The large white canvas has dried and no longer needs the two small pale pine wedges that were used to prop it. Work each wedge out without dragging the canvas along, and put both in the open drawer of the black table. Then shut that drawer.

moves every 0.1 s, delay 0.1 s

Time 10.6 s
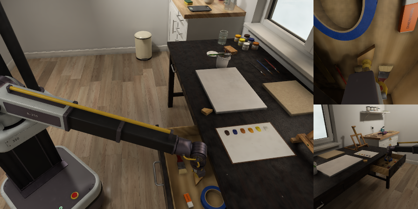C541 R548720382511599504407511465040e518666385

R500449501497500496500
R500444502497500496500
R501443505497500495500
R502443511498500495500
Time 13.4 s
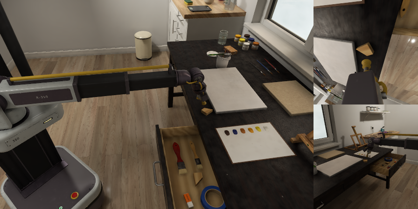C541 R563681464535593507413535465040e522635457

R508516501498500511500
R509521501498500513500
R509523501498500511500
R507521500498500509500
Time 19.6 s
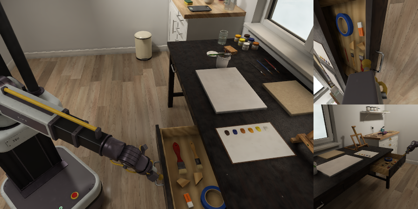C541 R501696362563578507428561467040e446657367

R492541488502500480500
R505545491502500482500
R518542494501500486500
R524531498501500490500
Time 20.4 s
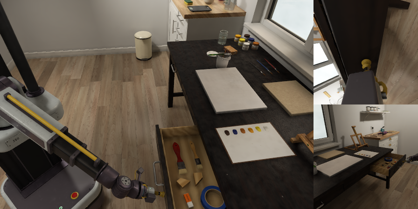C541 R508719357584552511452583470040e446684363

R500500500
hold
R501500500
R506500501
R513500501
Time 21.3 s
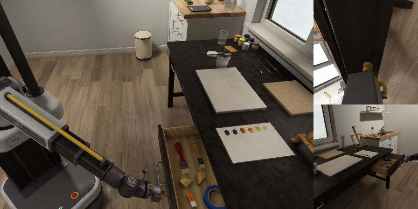C541 R516718358585552511452583471040e456684363

R552501506
R553501505
R553500506
R553500506
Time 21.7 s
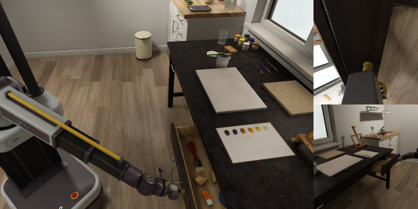C541 R535719360584552511452583471040e475685364

R553500506
R553501505
R550501505
R547501505
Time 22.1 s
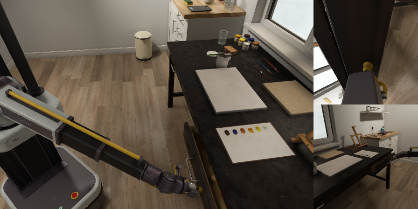C541 R554719363584552511452583471040e493686366

R539500505
R532500504
R524500503
R519500502
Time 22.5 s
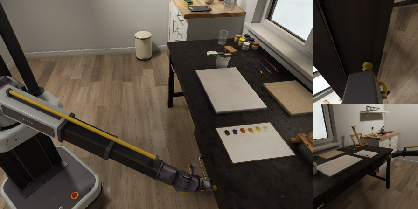C541 R568719365584552511452583471040e505686367

R515500502
R513500502
R510501501
hold
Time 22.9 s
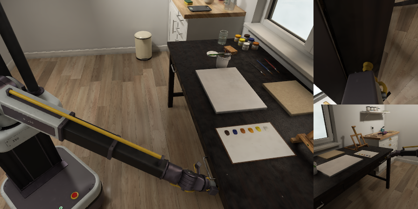C541 R571718365585552511452583470040e508686367

hold
R500502500
R490501499499500501500
R475498498498501503500
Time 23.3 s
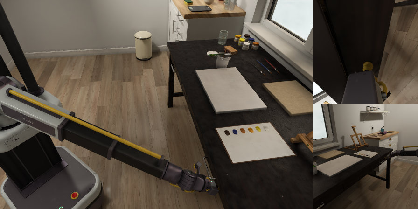C541 R570718365585552511452583470040e506686367

R463493497497501506500
R458487496496502511500
R461482496494503515500
R468479495493503516500
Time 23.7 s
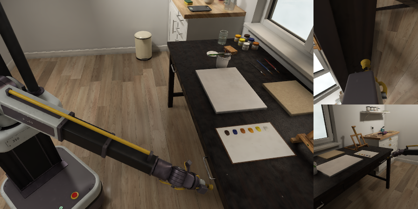C541 R555714363577563505441574467040e495677368

R474478496492503517500
R478478496492503517500
R482479499492504516500
R485481499493503515500
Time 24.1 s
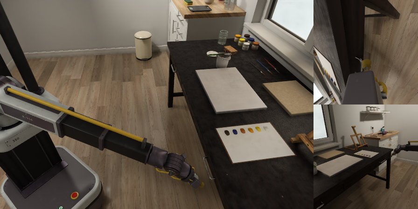C541 R546705362561579494425555463040e493663372

R488485499494503513500
R491488499495502509500
R493492499497501506500
hold
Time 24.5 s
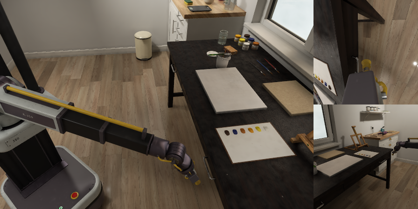C541 R542700361549586487417541462040e494655375

hold
R500500500
hold
hold
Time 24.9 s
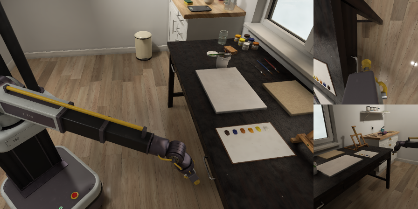C541 R541700361548587487417540462040e494655374

hold
hold
hold
hold
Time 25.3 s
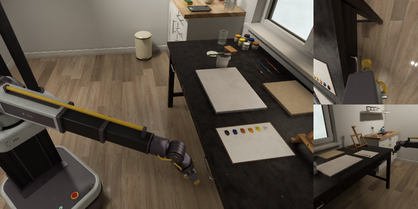C541 R541700361548586487417541462040e494655374

hold
hold
hold
R500500500
done
